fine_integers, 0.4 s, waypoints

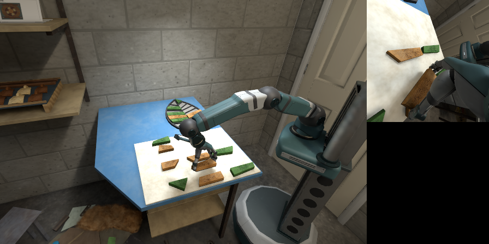R 385 471 75, -22 21 -95, -19 -97 -17, 96, tips 15 -20 118, 21 112 121, 4 108 124. Base. Camera 100 1035 711, 50 -68 -54, -79 -61 2
38500,47113,7537,-29188,2540,3563,9600,1522,-1960,11842,2125,11225,12089,375,10818,12371,0,0,0

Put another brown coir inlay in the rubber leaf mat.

34709,51532,10078,-26240,-5634,5121,9600,1534,-1511,11964,2092,10235,12435,373,10660,12407,-1,0,3
